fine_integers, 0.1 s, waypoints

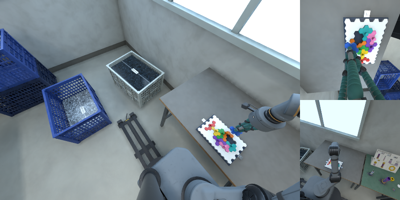R 493 43 887, 0 0 -100, -76 -65 0, 12. Base. Camera -19 223 1504, 30 40 -86, 80 -60 0
49291,4323,88736,-28498,13207,-60,1196,0,0,0

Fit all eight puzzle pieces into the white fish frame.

46502,2148,88119,-25655,18149,-38,4,-1,13,1
